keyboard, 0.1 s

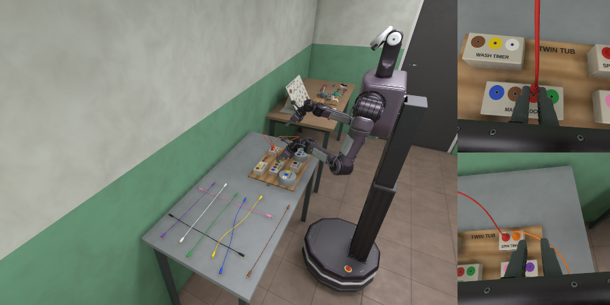R 390 853 1621, -53 79 31, 51 0 86, 19. L 298 1001 1400, -53 79 31, 51 1 86, 11. Base. Camera 1095, -2 56 83, 100 4 0

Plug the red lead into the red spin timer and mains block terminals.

L> x11
